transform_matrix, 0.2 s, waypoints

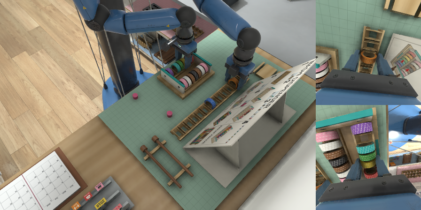R 361 40 57, 0 0 -100, -100 0 0, 42. L 573 118 41, 0 0 -100, 100 0 0, 52. Base. Camera 856 -507 832, -44 34 -83, 67 74 -5
right matrix: 0.000 -1.000 -0.001 0.361 -1.000 0.000 -0.002 0.040 0.002 0.001 -1.000 0.057; gripper: 0.042
left matrix: -0.002 1.000 -0.002 0.573 1.000 0.002 -0.001 0.118 -0.001 -0.002 -1.000 0.041; gripper: 0.052
base: 0.000 0.000 0.000

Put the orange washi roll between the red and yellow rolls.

right matrix: 0.001 -1.000 -0.004 0.361 -1.000 -0.001 0.002 0.040 -0.002 0.004 -1.000 0.057; gripper: 0.052
left matrix: -0.004 1.000 0.001 0.573 1.000 0.004 -0.003 0.118 -0.003 0.001 -1.000 0.042; gripper: 0.038
base: 0.000 0.000 -0.001
